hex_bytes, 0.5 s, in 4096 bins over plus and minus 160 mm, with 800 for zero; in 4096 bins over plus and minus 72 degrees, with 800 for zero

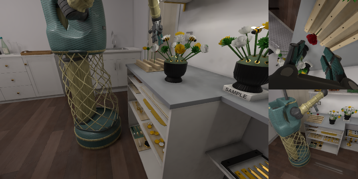R 203 39 1113, 2 82 -57, 80 33 51, 62. Base. Camera 1146, 0 40 92, 100 1 0

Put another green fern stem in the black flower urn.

CCF8475DF7BB8DBB2E721800800800
